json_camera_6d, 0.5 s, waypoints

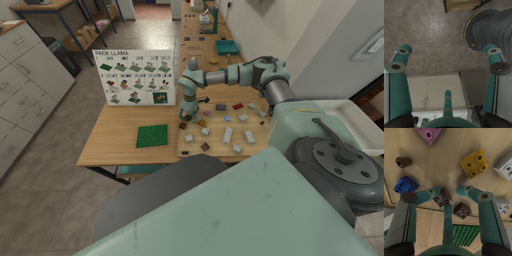R -12 -58 721, -1 56 83, -28 80 -54, 38, tips 0 -26 146, 24 14 147, -24 14 147. L -520 179 204, 0 56 83, 89 -38 25, 142, tips 0 82 147, 71 -41 147, -71 -41 147. Base. Head -27 56. Camera 1437, 0 -56 -83
{"right": {"position": [-0.012, -0.058, 0.721], "rotation": [0.960, 0.234, -0.151, -0.278, 0.797, -0.536], "gripper": 0.038, "thumb": [0.000, -0.026, 0.146], "index": [0.024, 0.014, 0.147], "middle": [-0.024, 0.014, 0.147]}, "left": {"position": [-0.520, 0.179, 0.204], "rotation": [-0.452, -0.741, 0.497, 0.892, -0.376, 0.251], "gripper": 0.142, "thumb": [0.000, 0.082, 0.147], "index": [0.071, -0.041, 0.147], "middle": [-0.071, -0.041, 0.147]}, "base": [0.000, 0.000, 0.000], "head": [-0.468, 0.978]}

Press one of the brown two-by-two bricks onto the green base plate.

{"right": {"position": [-0.012, -0.058, 0.721], "rotation": [0.963, 0.223, -0.152, -0.270, 0.800, -0.535], "gripper": 0.000, "thumb": [0.000, -0.008, 0.139], "index": [0.000, 0.000, 0.135], "middle": [0.000, 0.000, 0.135]}, "left": {"position": [-0.520, 0.179, 0.204], "rotation": [-0.452, -0.741, 0.497, 0.892, -0.376, 0.250], "gripper": 0.142, "thumb": [0.000, 0.082, 0.147], "index": [0.071, -0.041, 0.147], "middle": [-0.071, -0.041, 0.147]}, "base": [0.000, 0.000, 0.000], "head": [-0.467, 0.978]}
